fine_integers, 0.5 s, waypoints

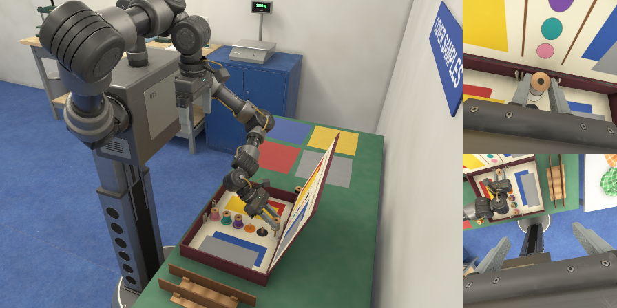R 343 -178 1362, 0 0 -100, 0 -100 0, 110. L 536 12 888, 76 -4 -64, -5 -100 0, 31. Base. Camera 699 -841 1752, -30 77 -56, 93 37 0
34273,-17847,136241,-31385,26,-46,11000,53579,1185,88823,28273,-701,13174,3068,0,0,0

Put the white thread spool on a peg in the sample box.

34282,-17820,136243,-31385,26,-55,11000,53717,1227,88004,28269,-705,13176,2309,18,0,0
